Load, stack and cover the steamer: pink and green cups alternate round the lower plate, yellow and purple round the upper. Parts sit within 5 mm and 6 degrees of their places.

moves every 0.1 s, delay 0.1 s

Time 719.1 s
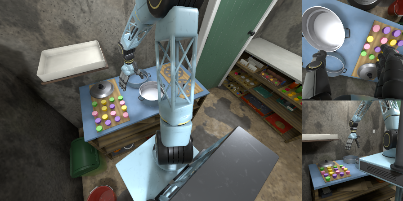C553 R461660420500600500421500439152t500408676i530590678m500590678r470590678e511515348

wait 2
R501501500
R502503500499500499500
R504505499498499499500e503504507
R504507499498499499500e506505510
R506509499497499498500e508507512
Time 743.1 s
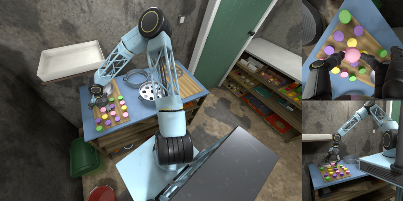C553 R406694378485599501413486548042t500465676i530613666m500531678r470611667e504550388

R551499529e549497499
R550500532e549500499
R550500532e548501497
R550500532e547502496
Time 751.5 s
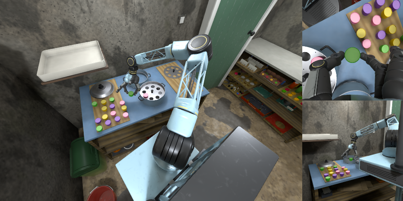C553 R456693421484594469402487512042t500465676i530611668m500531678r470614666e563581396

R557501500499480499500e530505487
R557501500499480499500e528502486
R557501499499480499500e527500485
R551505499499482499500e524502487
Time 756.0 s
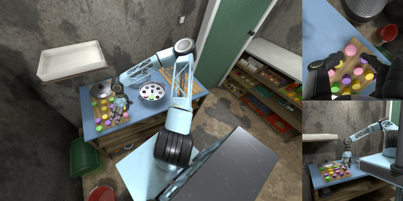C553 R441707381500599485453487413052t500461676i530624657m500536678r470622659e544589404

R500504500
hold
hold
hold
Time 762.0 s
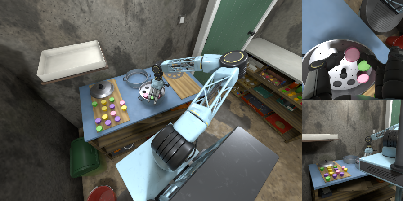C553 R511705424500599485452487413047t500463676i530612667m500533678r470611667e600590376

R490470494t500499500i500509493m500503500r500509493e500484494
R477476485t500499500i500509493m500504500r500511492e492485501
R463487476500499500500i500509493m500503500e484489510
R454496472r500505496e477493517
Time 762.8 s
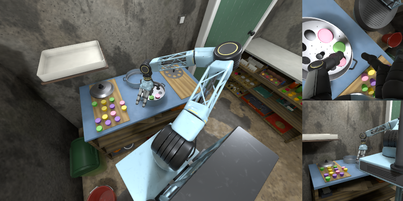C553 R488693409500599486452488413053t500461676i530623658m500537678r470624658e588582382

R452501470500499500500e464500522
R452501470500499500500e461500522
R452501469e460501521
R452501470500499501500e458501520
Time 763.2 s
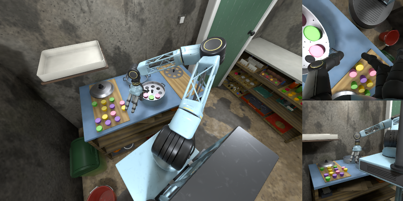C553 R468694396501599486454488412053t500461676i530624657m500537678r470624657e573581391

R452500470500499501500e456503519
R451500470e453502517
R451501470e451503516
R452501470500499501500e450503514
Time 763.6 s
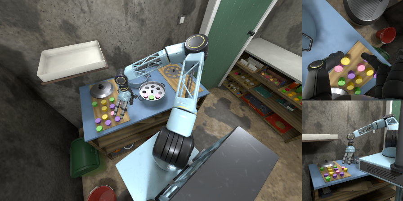C553 R448694384501599486454488412053t500461676i530624657m500537678r470624657e554581399

R452501470e449504512
R452501470e447504509
R452500470500499500500e446505507
R452500469e446505505
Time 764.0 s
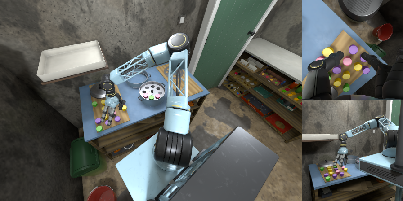C553 R428695372501599486455488411053t500461676i530624657m500537678r470625657e532582404

R452501469499499501500e446506502
R452501470e447507500
R452502471500499501500e445507497
R455508472e448510496
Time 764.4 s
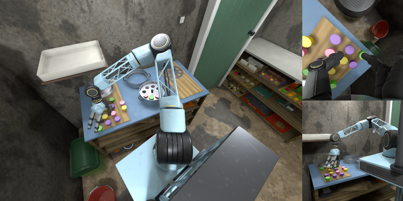C553 R408695359501599485456487411053t500461676i530624657m500537678r470625657e509584405

R461516475500499501500e454514496
R477526485e469518499
R492531495e485519502
R501527500e495516503
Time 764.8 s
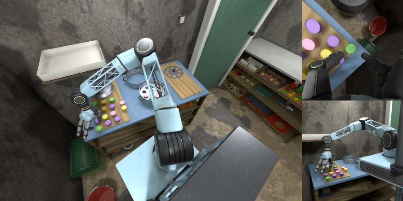C553 R393701350501599485457487410053t500461676i530624657m500537678r470625657e490590404

R501517501e499510502
R500507501e500504501
R501504500e499502500
Re500501500
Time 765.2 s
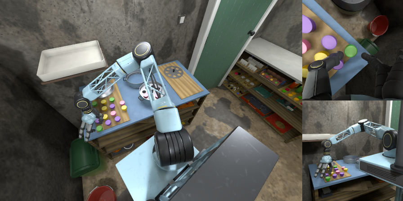C553 R392709349501599485457487410053t500461676i530624657m500537678r470625657e488595405

hold
hold
hold
R499505501
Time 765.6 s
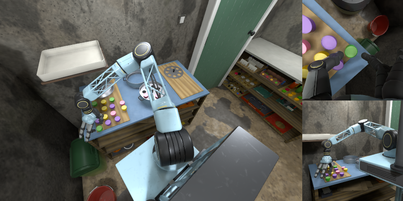C553 R392710349501599485457487410053t500461676i530624657m500537678r470625657e488595405

R499511501
R499517500
R499518500t500502500m500498500e494512501
R499516500e497512502
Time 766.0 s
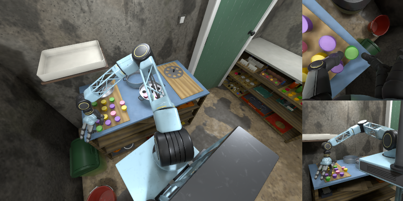C553 R392715349501599485457487410053t500461676i530624657m500537678r470625657e487597405

R500513500t500503499i500495504m500495499r500495504
R501507500t500502500i500501500m500498500r500501500
Rt500503499i500499501m500496499r500499501
Rt500501500i500503498m500500501r500502498
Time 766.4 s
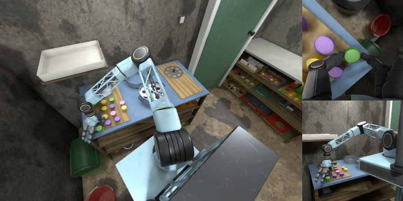C553 R392719350501599485458487410047t500463676i530623658m500534678r470623658e485601406

Rt500501500i500501500m500497500r500500501
Rt500502500i500495504m500496499r500495504
Ri500499500m500497500r500501499
Rt500499500m500499500
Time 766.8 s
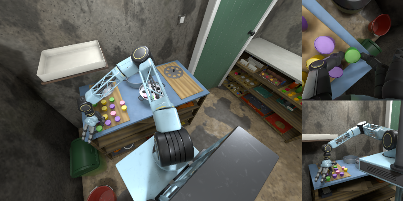C553 R392719350501599485458487410044t500464675i530621661m500531678r470622659e485600406

Rt500502500i500504496m500496500r500500501
Ri500502498m500495499r500496504
R500499500t500503500i500501500r500493505
R500493500r500493505
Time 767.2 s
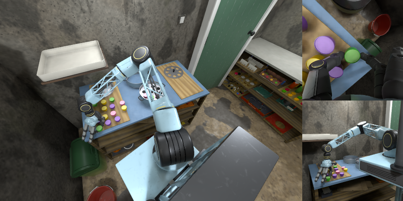C553 R392719350501599485458487410043t500464676i530617664m500530678r470621660e485600406

R500485500i500501499r500494504
R500471500t500503499i500498501m500496499r500495504e506483498
R501458500i500495503e510477497
R505449503500499500500e517472497
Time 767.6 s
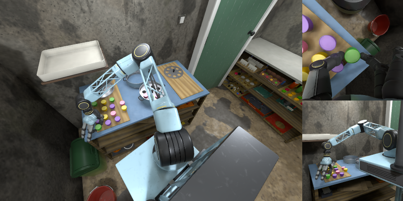C553 R392711350500599485457487410042t500465676i530616664m500530678r470614666e487597405

R513448507500498499500i500495503r500498502e526471498
R525457517500496499500e537476500
R536470525500494499500e548483503
R545485531499493500500r500500499e553490503
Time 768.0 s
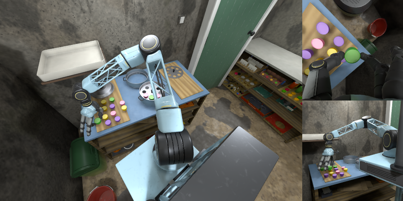C553 R399691355501599486461488409042t500465675i530611667m500530678r470612667e497585404

R548496533499492500500e555497503
R549502534499492499500e554502502
R548502534500492499500r500499500e552502500
R548502533500492499500e550500497
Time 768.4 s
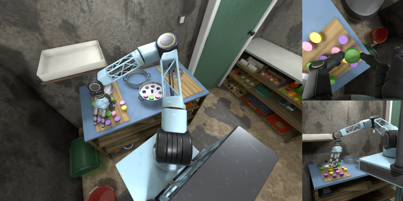C553 R419689368502599485472487405042t500465675i530611667m500530678r470611667e520583405

R548502533500492499500e551501495
R548502534500492499500e550502493
R548501534500492499500e549502491
R548502533500493499500e547502489
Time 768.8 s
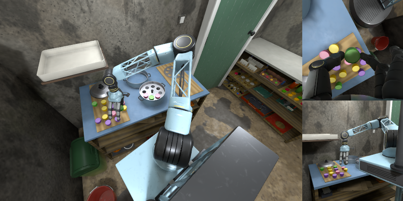C553 R438690382504599486483487402042t500465675i530611667m500530678r470610668e541584403

R548502533501493499500e546501487
R548502533501492500500e544501485
R548501533500492500500e542501484
R548502533500492499500e539503484
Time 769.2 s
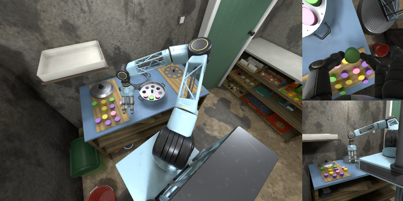C553 R458691395505599487494487401042t500465675i530611667m500530678r470610668e561585398

R548501533500492499500e537503483
R548502533501492499500e536502482
R548501534501493500500e532502482
R547502533500493500500e529503483
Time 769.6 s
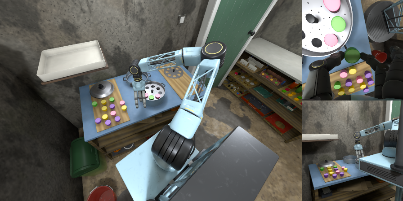C553 R478692409507599487506487401042t500465675i530611667m500530678r470610668e577587391

R547501534500492499500e528503483
R548501533501492499500e526504483
R548501533501492499500e524504484
R548502533501493500500e521504485
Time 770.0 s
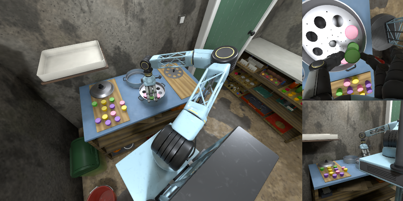C553 R498692423509599488517487402042t500465675i530611667m500530678r470610668e590589384

R545503532500493500500e518505487
R537510526501494500500e512508492
R526517518501495499500e508511497
R513518510e503510501
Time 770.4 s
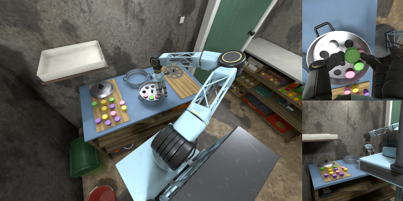C553 R515695435509599489526487404042t500465675i530611667m500530678r470610668e598591378

R505514504e501508502
R500508500
R499504499
hold
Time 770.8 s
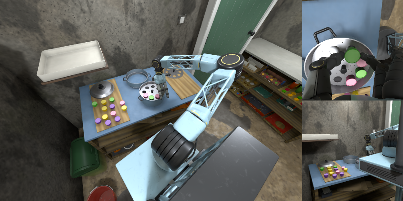C553 R518701436510599489527487405042t500465675i530611667m500530678r470610668e599595378

R500500500
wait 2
R501504500
R502509500m500497500
R502511500t500501500m500499500
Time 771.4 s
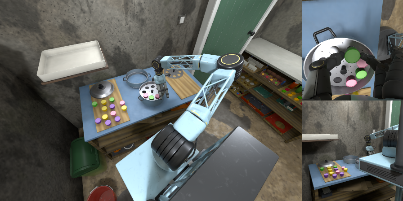C553 R518702436510599490527487405042t500465675i530611667m500530678r470610668e599595379

R501509500t500499500m500501500
R500505500
R499502500t500499500m500501500
Rt500498500
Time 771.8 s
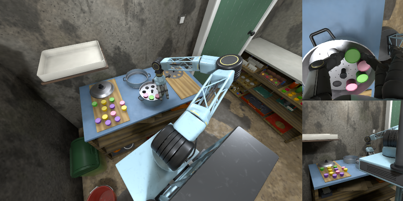C553 R518705436510599490527487405045t500464676i530611667m500532678r470610668e599597379

Rm500501500
R500501500
R500500500
R500494500t500501500i500507496m500502500r500507495
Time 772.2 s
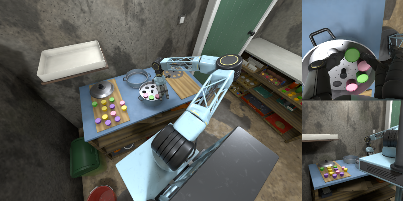C553 R518705436510599490527487405047t500463675i530611667m500533678r470610668e599597379

R499486500i500508494r500509494e502496497
R495475498500501501500i500509493r500511493
R488469496499504502500t500499500i500507494m500502499r500508494
R472475493498508505500t500498500i500506495m500503499r500505496e495492502
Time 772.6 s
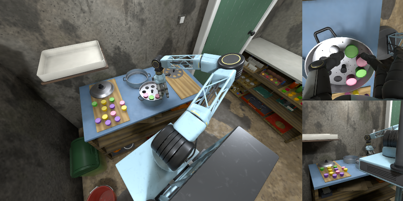C553 R517698436509599490526488404048t500463675i530619661m500534678r470621661e599595378

R456489489498512507500i500504497m500502500r500502498e493505508
R447499487498514509500i500502498r500505496e490512512
R444501485498515510500e490513512
R444501485499515510500e490514512
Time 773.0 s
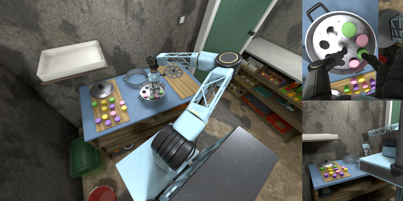C553 R499693431497599487511487401052t500462675i530624658m500537678r470622659e596594381

R444502485499515510500r500501499e491513511
R444502485500515511500e489511511
R443502485501515511500i500501500e491512510
R444501485502515511500e490511510
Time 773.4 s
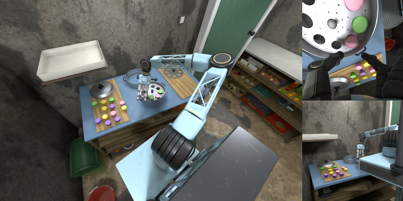C553 R476694425481598488491486401052t500462675i530624657m500537678r470625657e591598386

R444502484502515511500e486508511
R444502484502516511500e482503512
R443503484503516511500e480503513
R443502484504515510500e476502515
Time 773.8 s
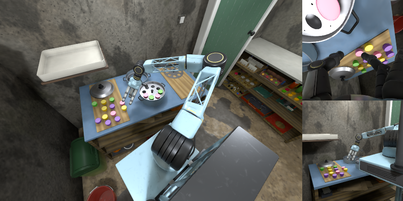C553 R452694420466594497471486405052t500462675i530625657m500537678r470625657e584601391

R443502484504514510500e473501516
R443503485504513509500e467502518
R443505486504512508500e460508520
R442506490504509506500e453514522
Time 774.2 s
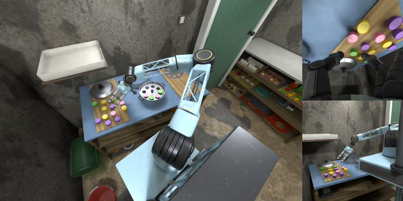C553 R429695414456589509454487412052t500462675i530625657m500537678r470625657e572600398

R441508492503505504500e449516522
R441510495e445515520
R441512496e443517518
R442512497e442515514
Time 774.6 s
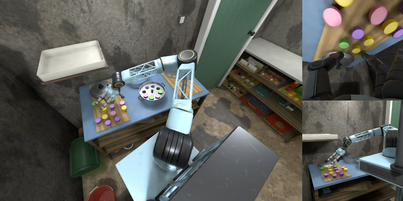C553 R405698411453587515449487415052t500462675i530625657m500537678r470625657e552606406

R442512497e442514511
R442512497e442516508
R442510497e443514505
R448511498e451515503
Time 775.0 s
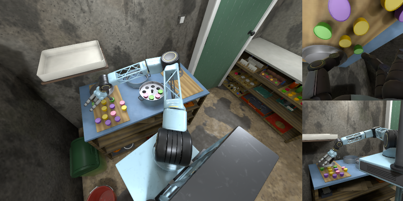C553 R382703410453587514449487415052t500462675i530625657m500537678r470625657e528612411

R457511498e460515501
R474511499e475512500
R488513499e488509499
R497508501
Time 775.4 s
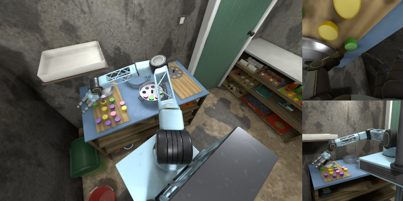C553 R367709409453587514449487415052t500462675i530625657m500537678r470625657e511618412

R500504500
R500501500
R500502500
hold
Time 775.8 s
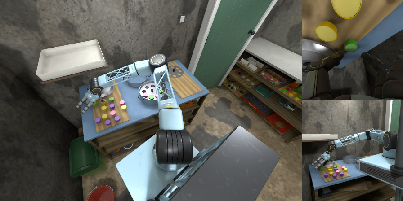C553 R366708409453587515449487415052t500462675i530625657m500537678r470625657e509617412

hold
R501505500
R502511500
R502517500
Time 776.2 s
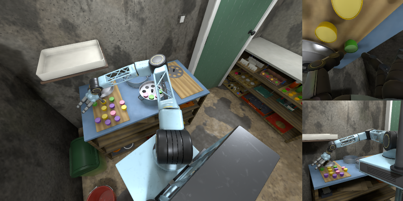C553 R367710410453587515449487415052t500462675i530625657m500537678r470625657e509617412

R501519500t500501501m500498500
R500517500t500501500m500497499
R500513500t500503500i500497503m500495499r500496503
R500506499i500499500m500498500r500500499
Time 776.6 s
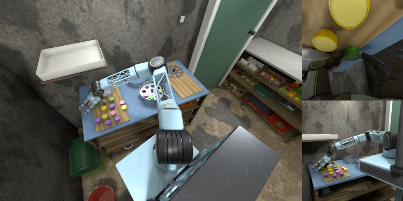C553 R367717409453587515449487415049t500462676i530625657m500535678r470624657e509620412

Rt500503500i500499501m500496500r500499501
Rt500501500i500502498m500501500r500503498
Rt500501500m500499500
Rt500504500m500496500
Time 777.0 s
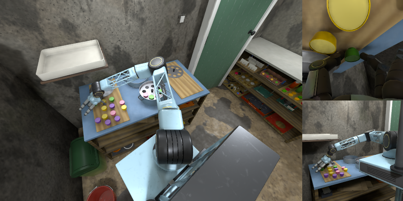C553 R367718409453587515449487415045t500464676i530625657m500533678r470625657e508621412

Rt500505500
Rt500500501m500500501
Rt500502499i500501499m500496499r500498501
Ri500498501r500496504
R500499500t500504499i500497502m500494498r500495504
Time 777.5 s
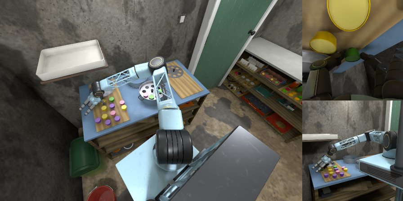C553 R367718409453587515449487415043t500466676i530621660m500532678r470622659e508621412

R500494500i500498502r500497502e503500501
R501485500i500501500m500495499r500497502
R504472499i500502498r500495504
R510463496i500501499r500493505e514478500
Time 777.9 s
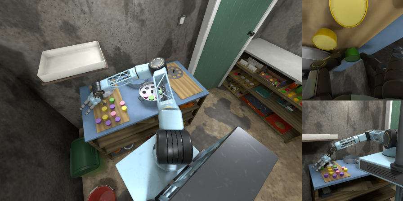C553 R367717409453587515449487415042t500466676i530616664m500531678r470618663e509623412

R525462490i500498501
R541470485i500495503r500497502
R549476482r500498501e547478497
R551479482i500496503e550482495
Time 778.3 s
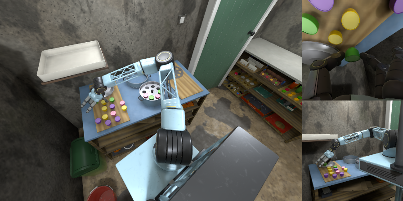C553 R379702405452587515449487415042t500466676i530613666m500531678r470612667e519612412

R553482487499501500500e551483492
R556484493e554482489
R556490504e557487487
R555494515499501499500e557490485
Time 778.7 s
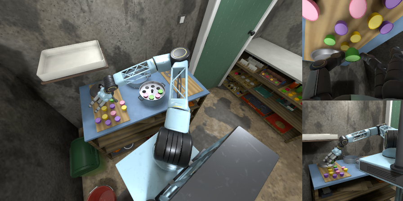C553 R401694400452586516448487415042t500466676i530611668m500531678r470610668e541604409

R554499523e555493483
R553500525500501500500e553494480
R553500526500502500500e551494478
R553500526e549494476
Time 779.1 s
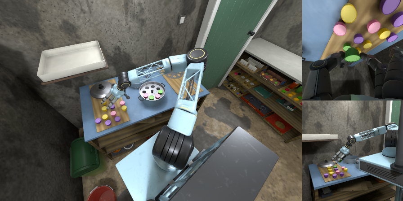C553 R423694409452586516447487416042t500466676i530610668m500531678r470610668e564601401

R552500526499502500500e545495475
R552500527e545496473
R552500527500502500500e543496472
R552500526e539498472
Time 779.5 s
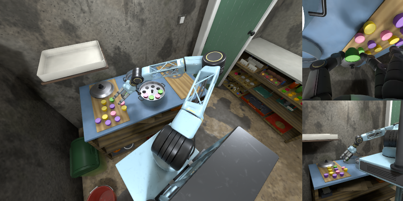C553 R444693420453586517445486417042t500466676i530610668m500531678r470610668e583599391

R552500526500502499500e535499473
R552500526e534503473
R552500526500502500500e531503473
R550501525e529506474
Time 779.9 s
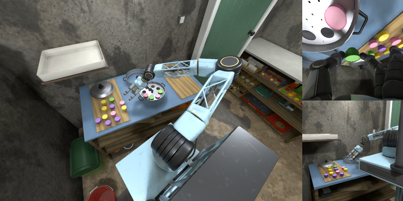C553 R466693431453587518444487418042t500466676i530610668m500531678r470610668e599599379

R541508520e521510481
R529516514500501499500e514513489
R514518508
R505514504
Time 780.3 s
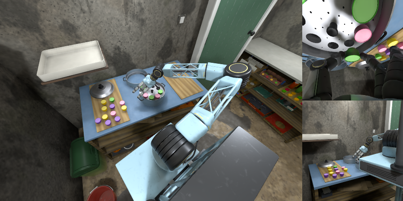C553 R481698438454587518442486419042t500466676i530610668m500531678r470610668e609604371

R500508500
R500504499
hold
R500500500
